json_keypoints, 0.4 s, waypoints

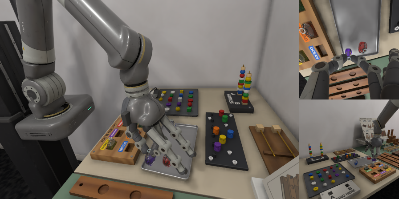R 507 -175 62, 5 -2 -100, 91 -41 6, 7, tips 0 -17 175, 30 115 165, 0 13 177, -30 116 164. Base. Camera 606 -521 391, -20 88 -43, 98 17 -11
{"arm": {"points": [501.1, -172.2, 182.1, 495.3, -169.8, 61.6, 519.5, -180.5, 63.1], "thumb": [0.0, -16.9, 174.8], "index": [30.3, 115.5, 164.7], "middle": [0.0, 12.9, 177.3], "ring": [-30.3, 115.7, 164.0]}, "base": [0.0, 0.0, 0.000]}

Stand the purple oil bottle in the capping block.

{"arm": {"points": [473.9, -149.7, 222.2, 471.0, -148.8, 101.8, 489.8, -155.7, 103.0], "thumb": [0.0, -5.1, 169.7], "index": [30.3, 102.3, 173.4], "middle": [0.0, -7.2, 168.1], "ring": [-30.3, 103.1, 172.5]}, "base": [-0.1, 0.0, 0.000]}
